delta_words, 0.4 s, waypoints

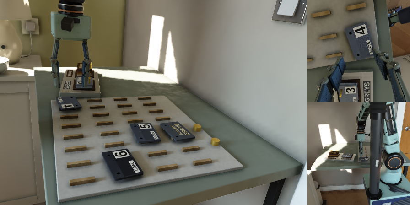R -217 238 712, -2 100 1, -90 -1 -44, 64. Base. Camera 319, 4 37 93, 99 -11 0

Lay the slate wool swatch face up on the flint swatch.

R left 1 down 24 near 27 tipnear 1 ccw 3
